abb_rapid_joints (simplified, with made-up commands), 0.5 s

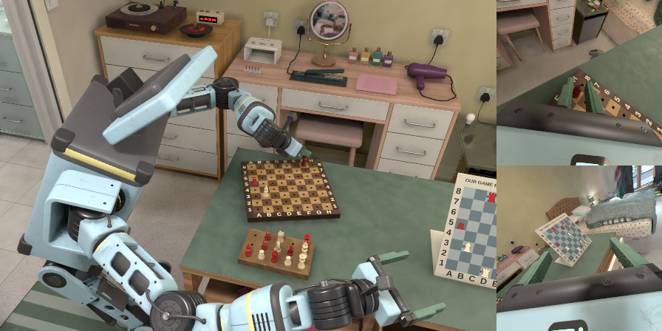R joints 100 46 -37 54 -81 38 -32, 787 -453 1169, 93 35 -8, 34 -93 -15, 110. L joints 118 32 -89 100 -141 98 96, 645 214 1011, 67 41 -62, 53 -85 1, 22. Torso joints 397. Base. Camera 431 -981 1848, 1 80 -60, 100 0 2
T_ROB_R: MoveAbsJ [100.4,45.7,-36.7,54.3,-81.5,37.6,-31.8], v10, fine, tool0;
T_ROB_R: g_MoveTo 110.0;
T_ROB_L: MoveAbsJ [118.3,32.0,-89.1,100.3,-140.8,98.2,95.8], v10, fine, tool0;
T_ROB_L: g_MoveTo 22.0;
Set_torso [397.2];
Set_base [0.0,0.0,0.0];

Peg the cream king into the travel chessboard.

T_ROB_R: MoveAbsJ [100.3,45.7,-36.6,54.3,-81.4,37.7,-31.8], v10, fine, tool0;
T_ROB_L: MoveAbsJ [122.1,26.9,-88.1,100.7,-137.9,97.6,92.6], v150, fine, tool0;
